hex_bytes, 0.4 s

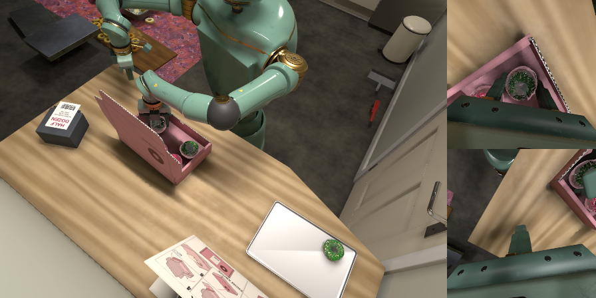R -291 758 772, 1 100 0, 27 0 -96, 0. L -179 850 623, 0 100 1, 99 0 11, 57. Base. Camera 873, 7 85 52, 100 -8 0

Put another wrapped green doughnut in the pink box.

800800800800800800FFF7FD80480880080080054D800800800
